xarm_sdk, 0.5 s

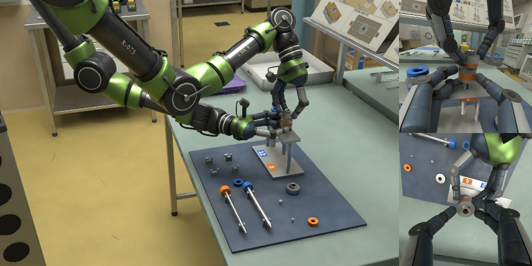R 644 -255 210, -2 1 -100, -6 100 1, 31, tips 0 -25 145, 12 23 147, -12 23 146. L 637 -248 163, 89 -45 0, -45 -89 -1, 24, tips 0 26 146, 12 -21 147, -12 -9 148. Base. Camera -81 -1025 735, 43 75 -50, 86 -51 -2
right.set_servo_cartesian([643.8, -254.6, 209.6, 179.4, -1.3, -176.6])
right.set_gripper_position(210)
right.move_thumb(0.0, -25.2, 144.8)
right.move_index(11.5, 23.4, 147.1)
right.move_middle(-11.5, 22.8, 146.3)
left.set_servo_cartesian([636.6, -247.7, 162.8, -71.3, -89.6, -135.4])
left.set_gripper_position(164)
left.move_thumb(0.0, 26.0, 145.8)
left.move_index(11.5, -21.5, 146.6)
left.move_middle(-11.5, -9.4, 147.7)
base.move(0.0, 0.0, 0.0)

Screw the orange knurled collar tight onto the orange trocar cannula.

right.set_servo_cartesian([644.5, -253.9, 207.2, 179.8, 0.4, -130.9])
right.set_gripper_position(222)
right.move_thumb(0.0, -24.3, 144.6)
right.move_index(11.5, 25.4, 147.1)
right.move_middle(-11.5, 24.1, 146.3)
left.set_servo_cartesian([636.5, -248.0, 163.2, -66.9, -89.6, -139.8])
left.set_gripper_position(40)
left.move_thumb(0.0, 8.4, 139.1)
left.move_index(11.5, -9.0, 142.2)
left.move_middle(-11.5, 3.3, 140.9)
